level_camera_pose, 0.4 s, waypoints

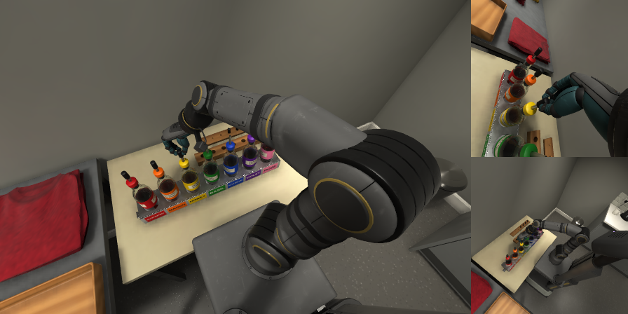R -157 462 334, -1 100 0, -99 0 17, 6, tips 13 29 105, 18 51 106, 3 45 105. Base. Camera 733, 0 83 56, 100 0 0
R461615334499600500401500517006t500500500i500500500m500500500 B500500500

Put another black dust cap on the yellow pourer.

R461617334500600500401500517014t500495500i499505500m500507500
